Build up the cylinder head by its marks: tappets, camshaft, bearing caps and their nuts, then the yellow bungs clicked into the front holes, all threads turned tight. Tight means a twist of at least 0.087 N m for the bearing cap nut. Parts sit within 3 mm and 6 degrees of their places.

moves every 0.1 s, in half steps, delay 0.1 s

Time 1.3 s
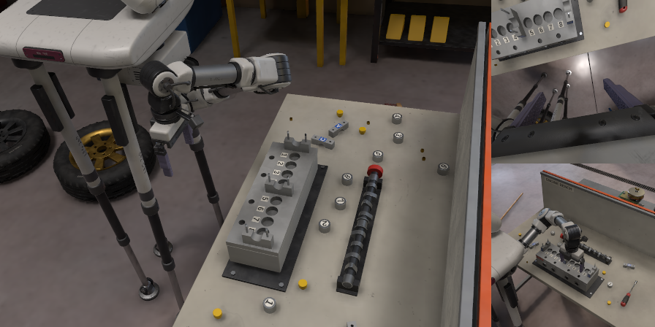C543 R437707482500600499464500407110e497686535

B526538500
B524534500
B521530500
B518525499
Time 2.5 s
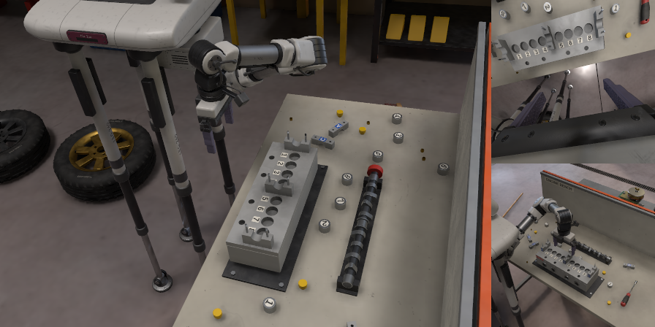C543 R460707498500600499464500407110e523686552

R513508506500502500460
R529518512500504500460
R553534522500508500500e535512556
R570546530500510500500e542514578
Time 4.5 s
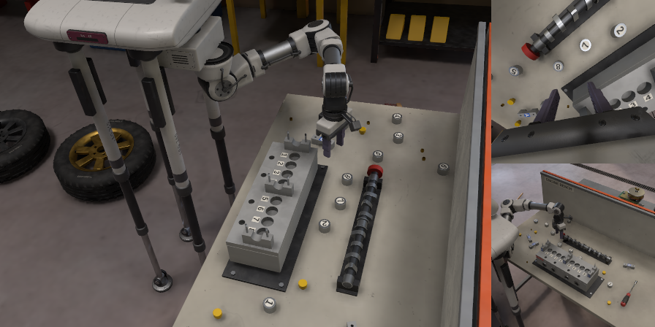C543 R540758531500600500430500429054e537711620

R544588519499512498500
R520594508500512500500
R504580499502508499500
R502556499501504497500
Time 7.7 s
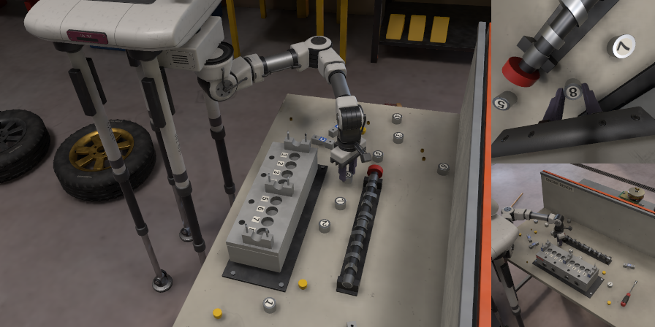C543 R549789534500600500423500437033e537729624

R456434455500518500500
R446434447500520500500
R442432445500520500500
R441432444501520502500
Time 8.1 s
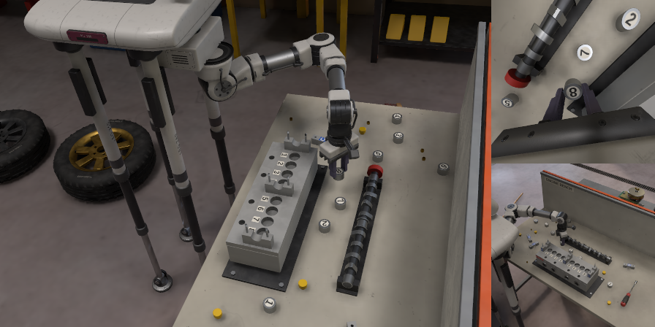C543 R539775524500600500415500448033e540722617

R439432442501522502500
R439434442500522500500
R441434444500522500500
R441432444500520500500
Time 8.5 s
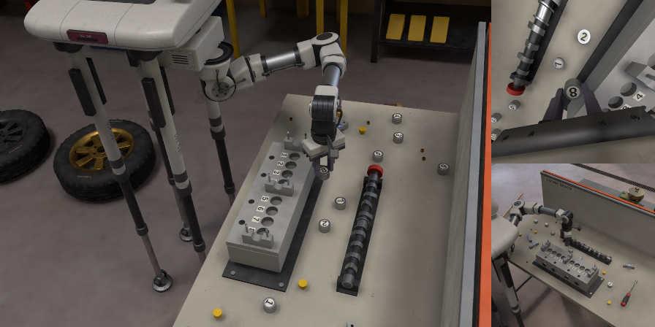C543 R528762513500600500408500460033e542714602

R439434442500520500500
R438438440498522501500
R436446437498522501500
R431458433500520500500
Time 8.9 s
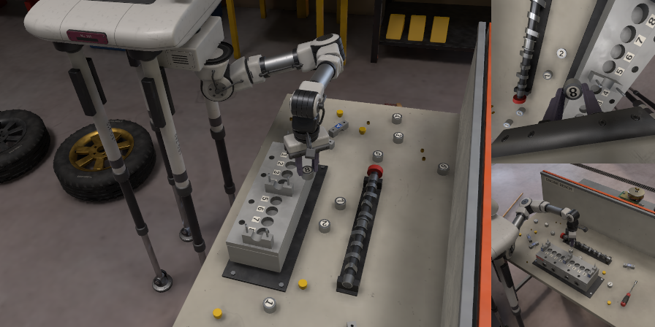C543 R513746499500600500403500477033e541706586

R426472429500520500500
R423486429500522500500
R423494429500522500500
R422498427500522500500
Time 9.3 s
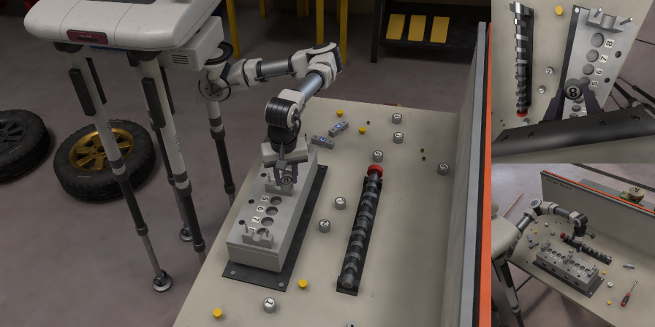C543 R497741483500600501400500493033e536701566

R426510429498520501500
R431528433498520501500
R447552449498516501500
R468578471
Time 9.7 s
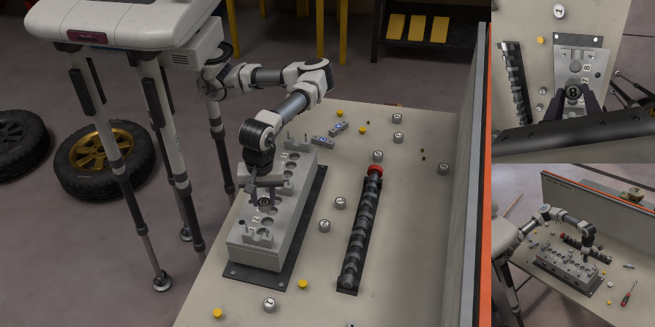C543 R484743470500600501400500506033e528702548

R488580489
R496562498
R500536500499500498500
R501520502
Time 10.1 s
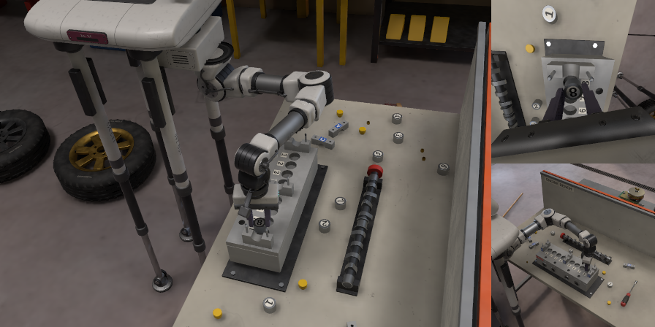C543 R479759466500600500400500510033e527709543

R501508502
hold
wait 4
R502502499
R505504497
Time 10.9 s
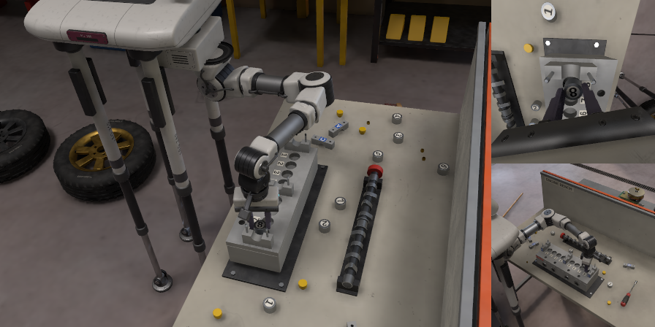C543 R480761466500600500400500510033e527710543

R506508498
R504510499
R503510501
R500510500
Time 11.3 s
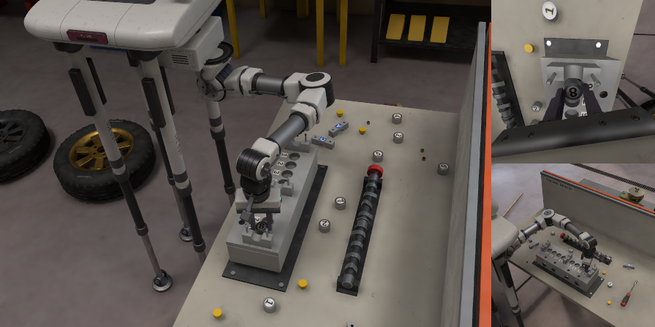C543 R481763466500600500400500510033e528711543

R500512500
R500512500
R500510500
R500510500
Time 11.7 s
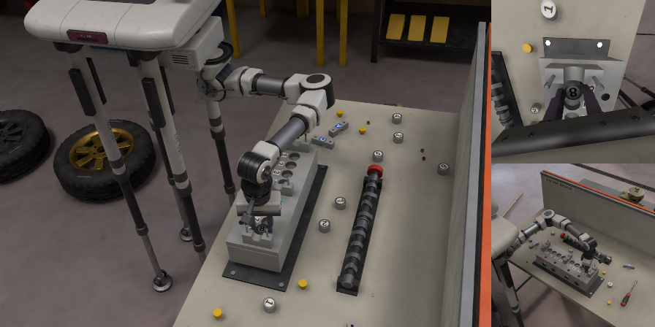C543 R481765466500600500400500510033e528712543

R500508500
hold
hold
R500502500500500500511
hold
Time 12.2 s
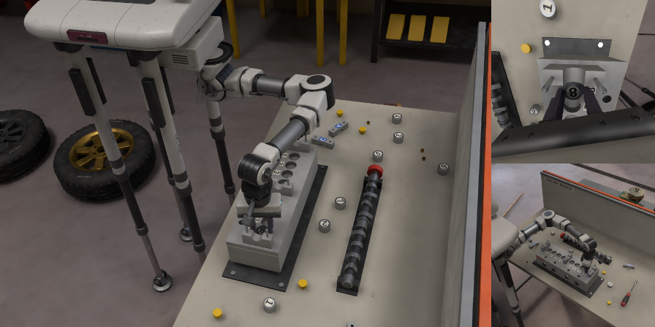C543 R481767466500600500400500510033e528713543

hold
hold
hold
hold
R500490500
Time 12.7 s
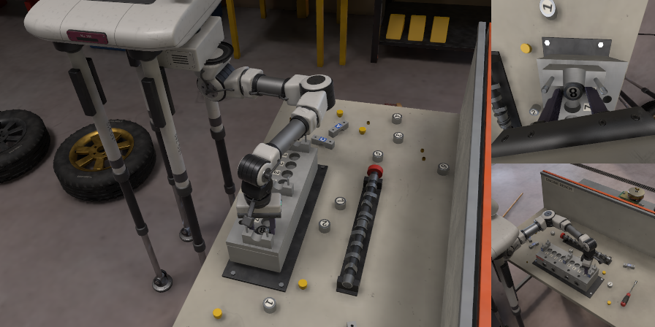C543 R481767466500600500400500510044e528713544

R500474500
R500448500
R500422500
R500406493500496500510
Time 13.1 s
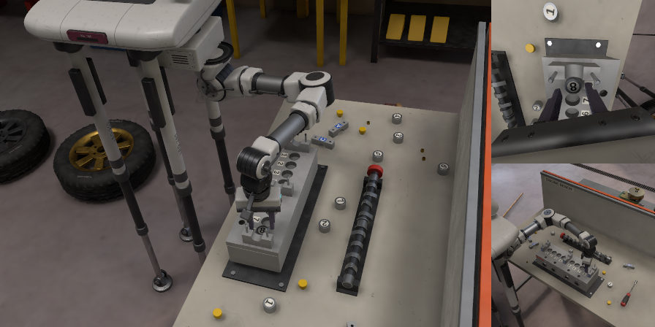C543 R481759466500600500400500510044e528710544

R501400480500488500500
R500418454500472500500
R500450421500454500500
R500480399502444499500
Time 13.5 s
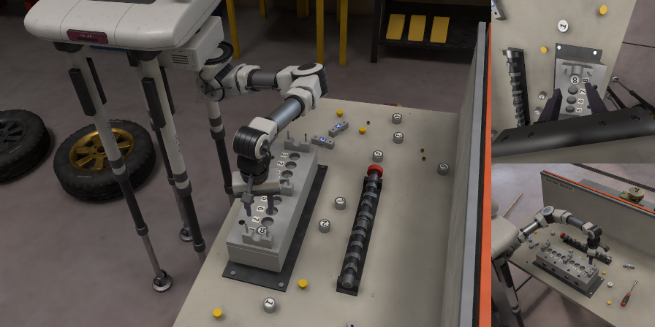C543 R481740459500600500400500495048e522701540

R501496391502442499500
R501508391499440498500
R501524393499440498500
R500550413499440498500
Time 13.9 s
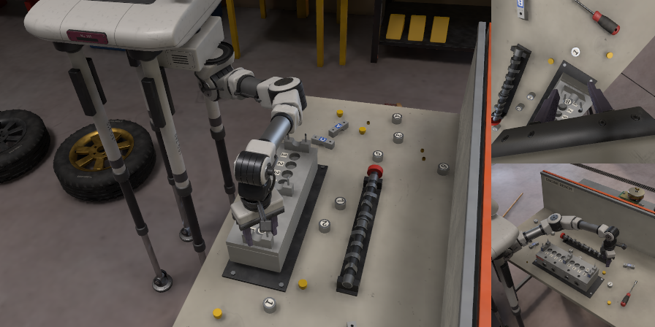C543 R481739436500600501412500453054e506700524

R500584447499440498500
R503606476498440497500
R504614492499440498500
R501610497499446498500
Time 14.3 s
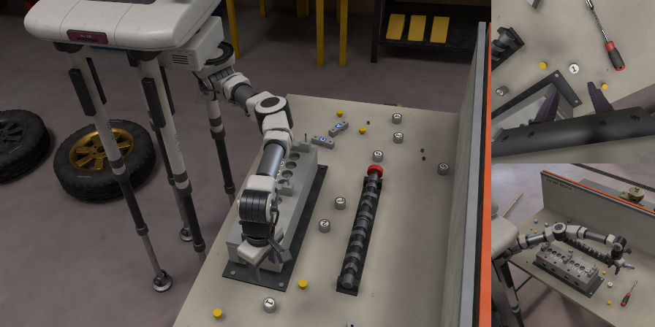C543 R481757426500600501440501420054e496708515

R500608500499456498500
R498592501498472501500
R501568502498488501500
R500542500
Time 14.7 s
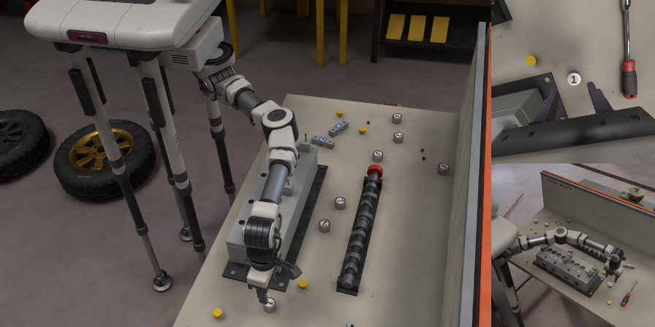C543 R481778426500600500465500406054e499718515

R500522500
R500508500
hold
hold
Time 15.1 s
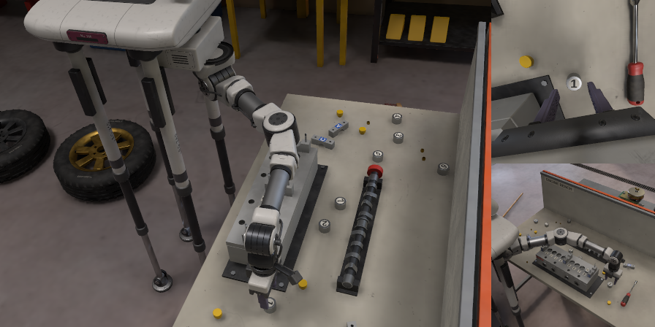C543 R482783426500600500465500406054e500721515

hold
R500510500
R499522498
R499530498
R497530499
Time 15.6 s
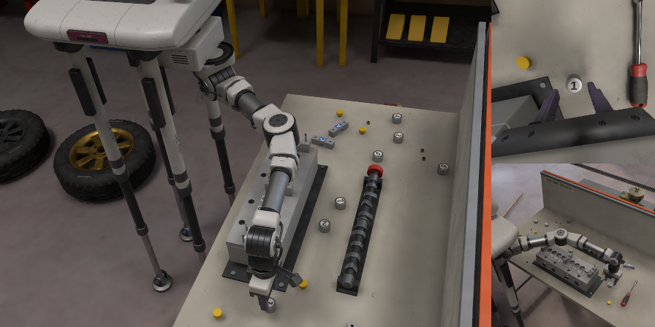C543 R481786426500600500465500406054e500722515

R500526500
R500522500
hold
R500504500
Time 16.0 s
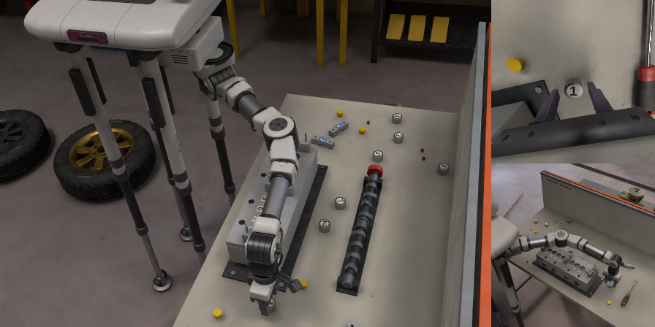C543 R481791426500600500465500406054e500725515

hold
hold
R500500500500500500468
hold
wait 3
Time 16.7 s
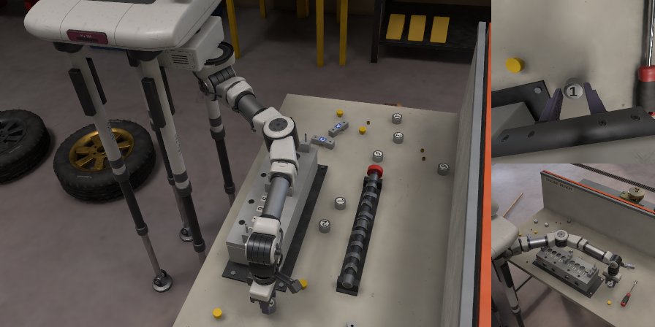C543 R481791426500600500465500406034e500725515

hold
R500490500
R500474500
R501446502500498500500
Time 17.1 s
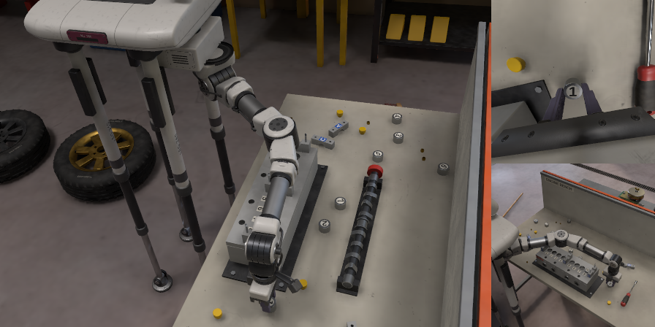C543 R481790426500600500465500406033e500725515

R502420506500494500500
R503402515500486500500
R506396527502474499500
R511396541502466499500
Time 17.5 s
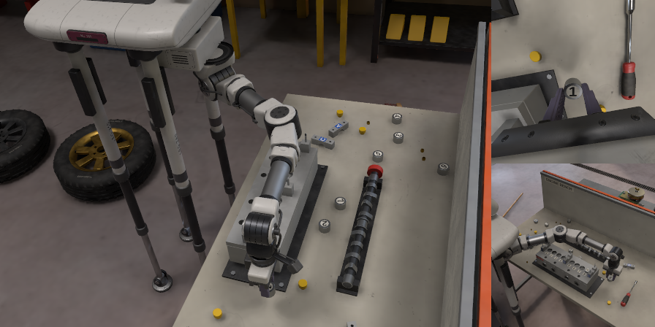C543 R482775427500600500470500405033e501717516

R513398549500464500500
R515404558501462502500
R517410565501462502500
R520424576500462500500
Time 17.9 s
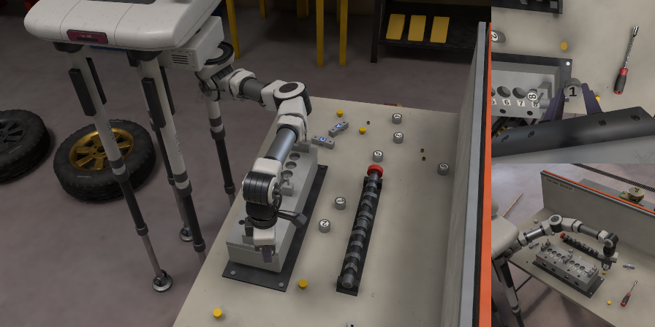C543 R484753437500600500496500400033e509705525

R522442591500462500500
R525464601503464501500
R526484608503464501500
R527496609501462502500
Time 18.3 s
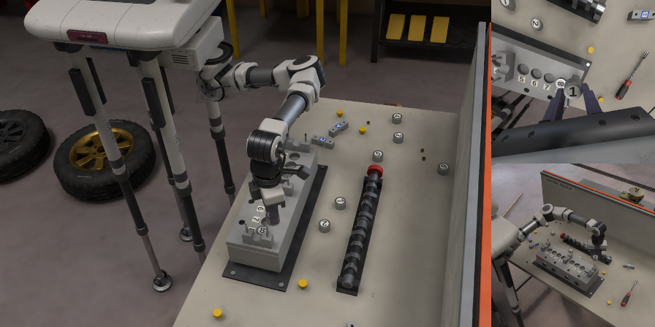C543 R489740459500600500526500403033e520695541

R528500611501462502500
R528500611501462502500
R526500610501462502500e542510599
R527500609500462500500e538518600
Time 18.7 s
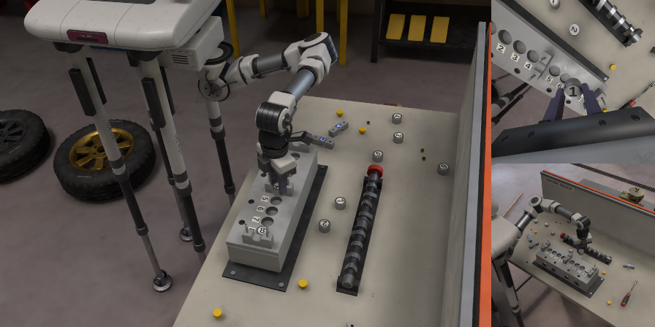C543 R495740483500600500552500415033e531691563

R527500609500464500500e528508606
R528498611503464501500
R527500612501462502500
R527500609500462500500
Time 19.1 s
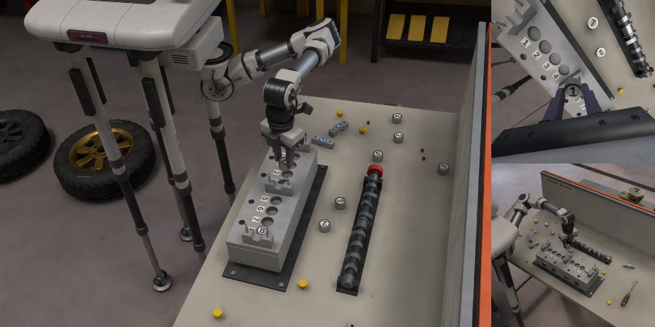C543 R500740506500600500573500432033e537693586

R527500609501462502500
R526508608501462502500
R526522603501462502500
R520548580500472500500
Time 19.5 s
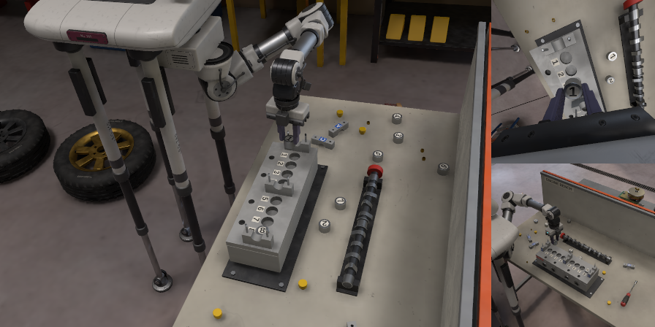C543 R505741530500600500589500455033e534693612

R512578547500484500500
R504586521
R500568507
R500544500
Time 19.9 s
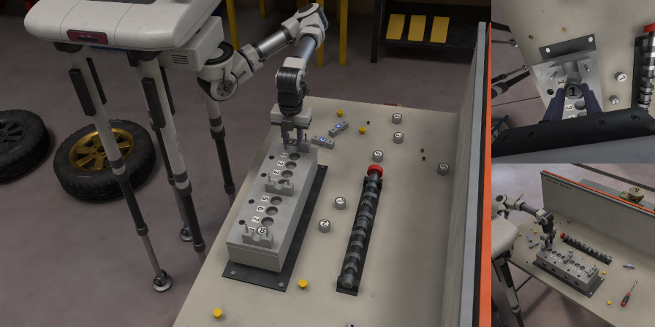C543 R508755539500600500594500465033e532700627

R500522500
R500510500
hold
hold
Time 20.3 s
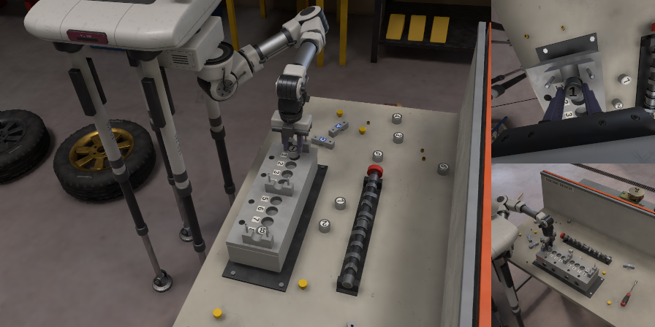C543 R508762539500600500594500465033e533703627

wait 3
R501502497
R502504496
R502508496
R503510498
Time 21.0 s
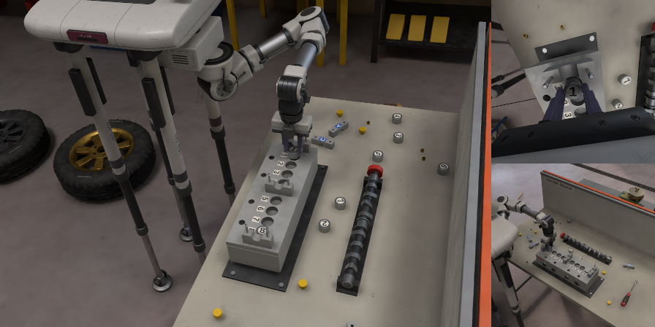C543 R508762539500600500594500465033e533703626

R502510499
R500510500
R500510500
R500510500
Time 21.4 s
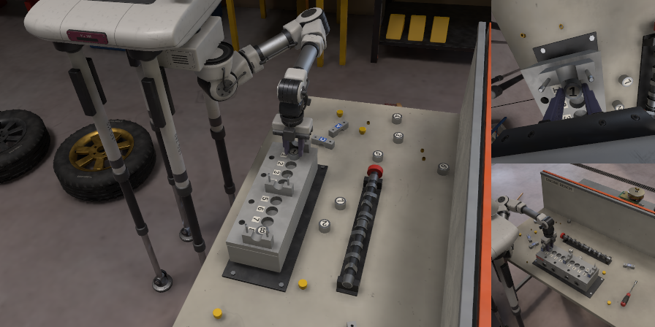C543 R508764538500600500594500465033e533704626

R500510500
R500512500
R500510500
hold
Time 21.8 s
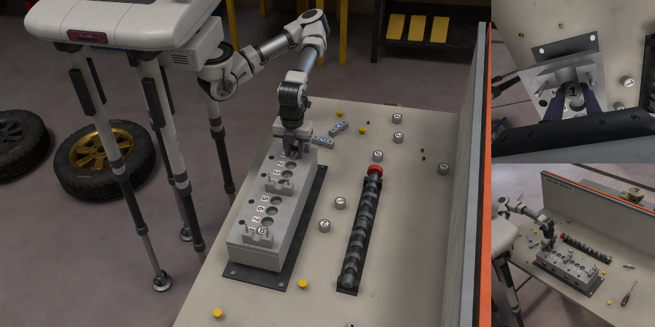C543 R508767538500600500594500465033e534705626

hold
R500500500
hold
hold
hold
R500500500500500500511
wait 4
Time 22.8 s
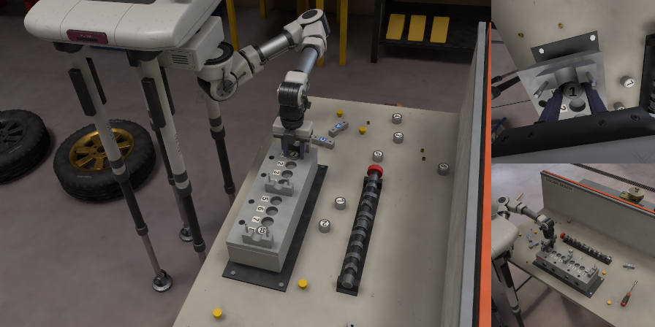C543 R508767538500600500594500465043e534705626

hold
R500494500
R500478500
R500456500
R503430501
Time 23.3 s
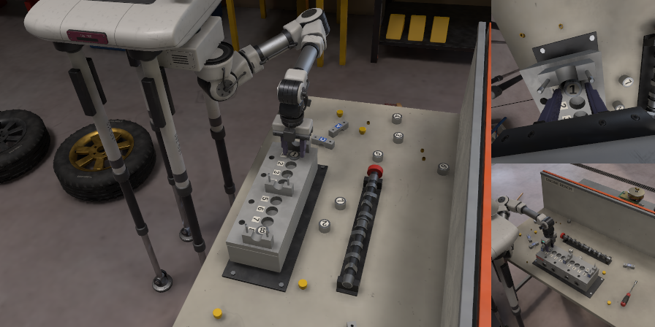C543 R508765538500600500594500465044e534704626

R516416506500500500510
R544422519
R572444532
R590474538
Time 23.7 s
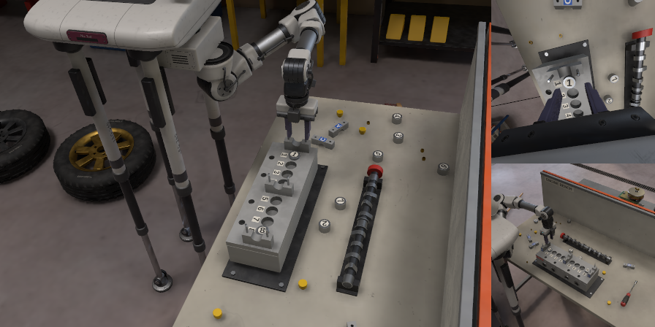C543 R512749540500600500594500465044e530699629

R600502541
R601520543
R598530543
R597538541
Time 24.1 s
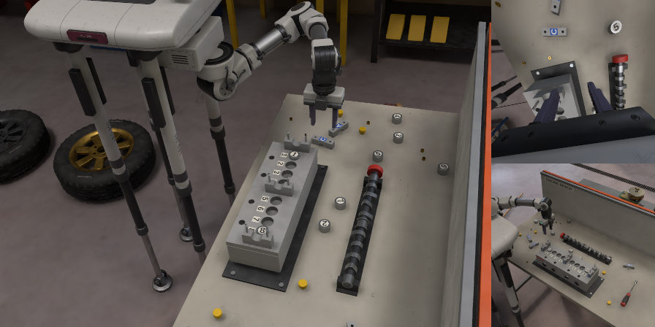C543 R535748550500600500594500465054e527704639

R597542541
R594544540
R594544540
R594546540
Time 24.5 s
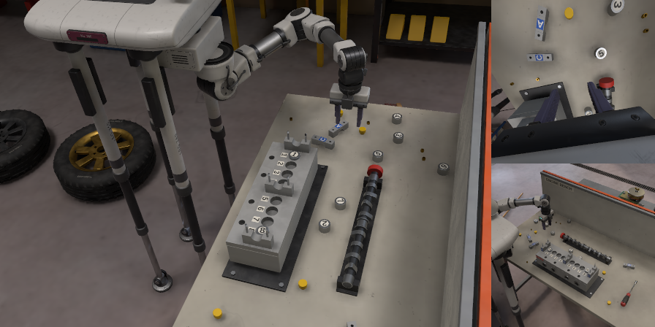C543 R555757559499600500594500465054e525711644

R596546539
R596546539
R593544539
R593544539
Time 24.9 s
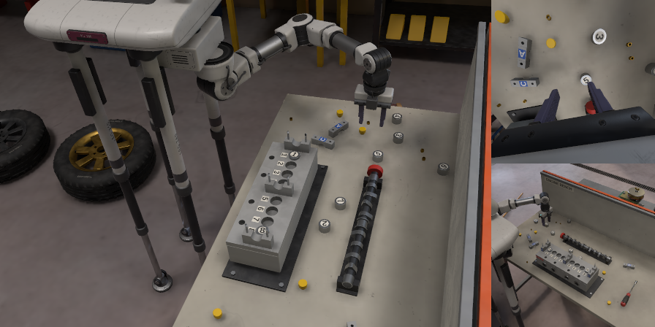C543 R576766568499600500594500465054e526717644

R593546539
R592546537
R578546530
R547544519
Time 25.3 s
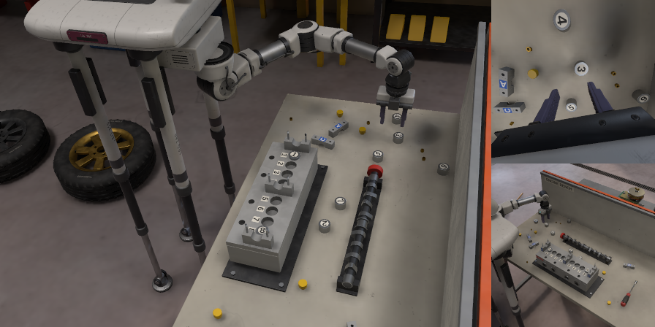C543 R595776577500600500594500465054e529722641

R519538507
R507524500
R502512499
hold
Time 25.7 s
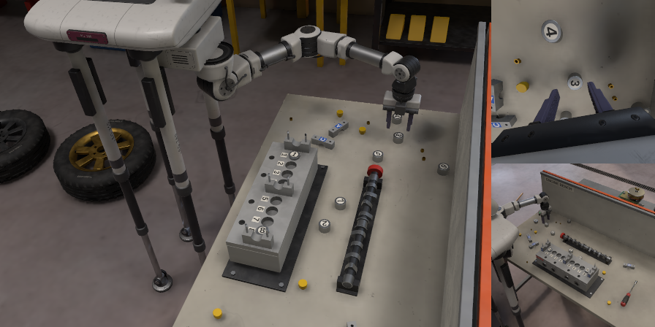C543 R599782579500600500594500465054e530726638

hold
hold
R502510499
R503522498
R502530496
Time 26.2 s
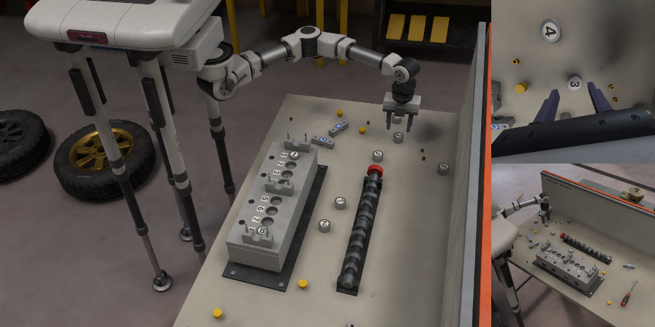C543 R599784579500600500594500465054e530726638

R502530496
R502528499
R502522499
R502512499
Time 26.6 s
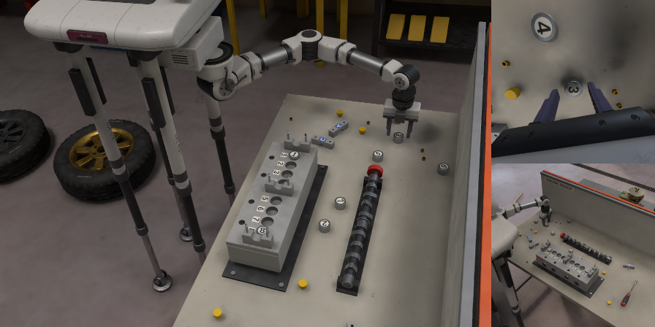C543 R600790578500600500594500465054e531729638

hold
hold
R500500500501500502468
hold
R500500500500500500500
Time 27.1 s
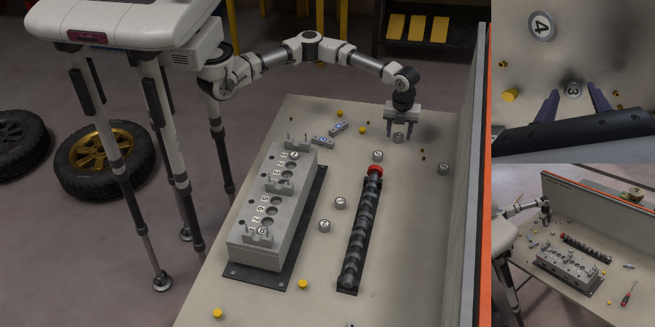C543 R600791578500600500594500465054e531730637

hold
hold
hold
R499496498
R499482498
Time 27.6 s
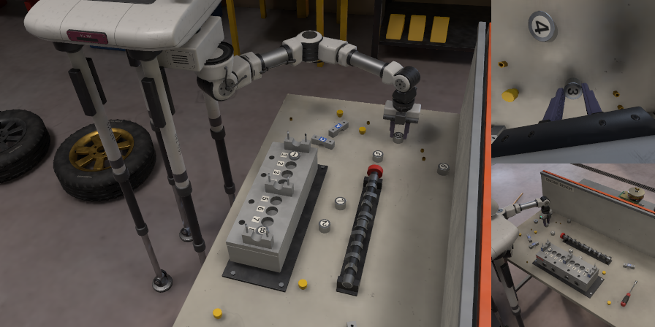C543 R600791578500600500594500465033e531730637

R492464496
R466454482
R438454465e491486518
R418454454
